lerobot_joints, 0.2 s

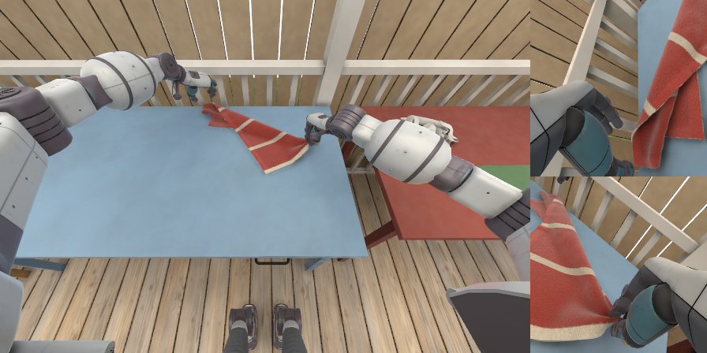R joints 55 49 -60 105 32 -55 43, 710 -190 874, 8 3 -100, 97 24 9, 0, tips 18 45 153, 30 64 155, 5 65 155. L joints 87 36 -90 54 102 -31 -60, 956 294 907, 37 18 -91, -51 86 -4, 55, tips 21 -20 153, 30 -96 154, 6 -96 154. Torso joints 540. Base. Head 0 58. Camera 135 0 1503, 53 0 -85, 0 -100 0
{"right_j1.pos": 55.1, "right_j2.pos": 49.0, "right_j3.pos": -59.8, "right_j4.pos": 104.8, "right_j5.pos": 32.4, "right_j6.pos": -54.8, "right_j7.pos": 42.9, "right_grip.pos": 0, "right_thumb_x.pos": 17.9, "right_thumb_y.pos": 44.8, "right_thumb_z.pos": 153.2, "right_index_x.pos": 29.6, "right_index_y.pos": 63.7, "right_index_z.pos": 154.8, "right_middle_x.pos": 4.6, "right_middle_y.pos": 64.8, "right_middle_z.pos": 155.1, "left_j1.pos": 86.6, "left_j2.pos": 36.3, "left_j3.pos": -89.6, "left_j4.pos": 54.3, "left_j5.pos": 102.3, "left_j6.pos": -31.2, "left_j7.pos": -60.3, "left_grip.pos": 47, "left_thumb_x.pos": 21.3, "left_thumb_y.pos": -20.0, "left_thumb_z.pos": 153.0, "left_index_x.pos": 29.9, "left_index_y.pos": -95.9, "left_index_z.pos": 154.2, "left_middle_x.pos": 6.0, "left_middle_y.pos": -95.9, "left_middle_z.pos": 154.4, "t1.pos": 539.8, "forward.pos": 0.0, "left.pos": 0.0, "turn_left.pos": 0.0, "pan.pos": 0.1, "tilt.pos": 58.0}

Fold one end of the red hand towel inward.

{"right_j1.pos": 55.1, "right_j2.pos": 49.0, "right_j3.pos": -59.8, "right_j4.pos": 104.9, "right_j5.pos": 32.4, "right_j6.pos": -54.9, "right_j7.pos": 43.0, "right_grip.pos": 0, "right_thumb_x.pos": 25.6, "right_thumb_y.pos": 82.1, "right_thumb_z.pos": 136.4, "right_index_x.pos": 28.0, "right_index_y.pos": 39.5, "right_index_z.pos": 142.8, "right_middle_x.pos": 6.7, "right_middle_y.pos": 50.9, "right_middle_z.pos": 147.8, "left_j1.pos": 90.9, "left_j2.pos": 38.9, "left_j3.pos": -95.1, "left_j4.pos": 59.4, "left_j5.pos": 99.7, "left_j6.pos": -30.9, "left_j7.pos": -48.3, "left_grip.pos": 46, "left_thumb_x.pos": 21.2, "left_thumb_y.pos": -20.3, "left_thumb_z.pos": 153.0, "left_index_x.pos": 30.0, "left_index_y.pos": -95.7, "left_index_z.pos": 154.1, "left_middle_x.pos": 5.9, "left_middle_y.pos": -96.9, "left_middle_z.pos": 154.3, "t1.pos": 539.4, "forward.pos": 0.1, "left.pos": 0.0, "turn_left.pos": 0.0, "pan.pos": 0.1, "tilt.pos": 58.0}
